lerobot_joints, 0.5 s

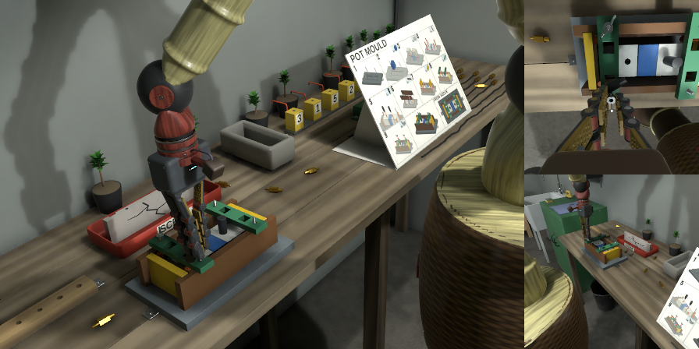R joints -20 19 31 91 1 42 41, 552 199 127, -5 0 -100, -36 -93 2, 11. Torso joints 247. Camera 144 901 693, 32 -81 -49, -94 -33 -7
{"j1.pos": -20.4, "j2.pos": 19.4, "j3.pos": 30.6, "j4.pos": 90.7, "j5.pos": 1.2, "j6.pos": 41.6, "j7.pos": 40.6, "grip.pos": 8, "t1.pos": 246.6}

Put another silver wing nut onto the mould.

{"j1.pos": -20.3, "j2.pos": 20.7, "j3.pos": 30.2, "j4.pos": 89.6, "j5.pos": 1.6, "j6.pos": 43.4, "j7.pos": 40.2, "grip.pos": 0, "t1.pos": 246.5}
